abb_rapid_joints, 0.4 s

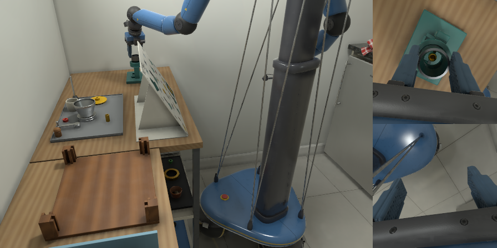R joints -1 -36 86 0 -45 131, 143 -215 739, 10 0 -99, 76 -64 8, 94. L joints 22 24 74 8 -81 155, 615 399 989, 31 -2 -95, -5 -100 0, 47. Torso joints 845. Base. Camera -874 897 1420, 77 -41 -49, -48 -88 -2
T_ROB_R: MoveAbsJ [-1.2,-35.6,86.0,-0.4,-44.6,131.3], vmax, fine, tool0;
T_ROB_R: g_MoveTo 94.0;
T_ROB_L: MoveAbsJ [21.9,24.1,74.0,7.7,-81.5,155.0], vmax, fine, tool0;
T_ROB_L: g_MoveTo 46.8;
Set_torso [845.0];
Set_base [0.0,0.0,0.0];

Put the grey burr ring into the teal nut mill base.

T_ROB_R: MoveAbsJ [-1.2,-35.6,86.0,-0.4,-44.5,131.2], vmax, fine, tool0;
T_ROB_L: MoveAbsJ [21.9,24.2,70.1,7.8,-77.7,154.5], vmax, fine, tool0;
T_ROB_L: g_MoveTo 37.0;
